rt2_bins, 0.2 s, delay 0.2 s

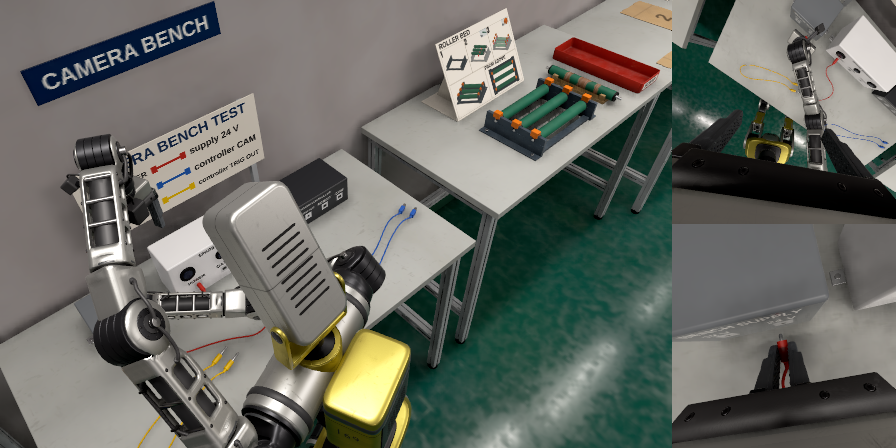R 611 -52 48, 39 -16 -91, -40 -92 0, 13. L 404 0 544, 0 0 -100, 0 -100 0, 110. Base. Camera -249 434 1281, 32 -61 -72, -90 -43 -4

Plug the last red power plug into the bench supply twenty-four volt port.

0 131 125 128 128 128 128 255 128 128 128 128 128 128 0 128 128 128
